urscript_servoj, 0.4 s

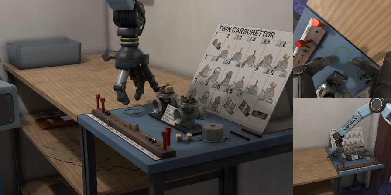R joints -21 51 6 88 -7 43 5, 739 309 841, -1 -1 -100, 91 42 -2, 55, tips 0 -40 163, 30 125 157, 0 38 166, -30 125 157. Torso joints 510. Base. Camera -172 -953 1232, 59 77 -24, 79 -62 -3
servoj([-0.3623, 0.8840, 0.1001, 1.5358, -0.1228, 0.7431, 0.0798])
rq_move(163)
set_thumb([0.000, -0.040, 0.163])
set_index([0.030, 0.125, 0.157])
set_middle([0.000, 0.038, 0.166])
set_ring([-0.030, 0.125, 0.157])
set_torso([0.510])
set_base([0.000, 0.000, 0.0000])

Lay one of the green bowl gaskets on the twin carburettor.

servoj([-0.3607, 0.9067, 0.0973, 1.5409, -0.1250, 0.7143, 0.0798])
set_middle([0.000, 0.038, 0.165])
set_base([0.000, 0.000, 0.0003])
